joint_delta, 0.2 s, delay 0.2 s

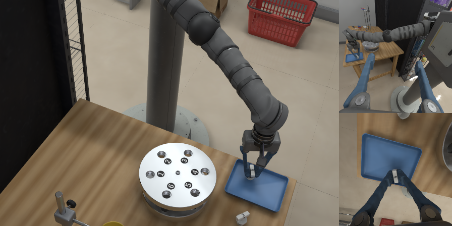R joints 68 -8 53 29 98 100 -5, 719 -285 39, 4 -2 -100, -66 -75 -1, 10. L joints 25 35 4 128 -97 108 -66, 355 126 389, -11 -95 -28, -99 11 -1, 124. Camera 1102 -1046 1145, -48 48 -74, 66 75 6

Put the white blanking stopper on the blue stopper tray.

R503503500493499503501530
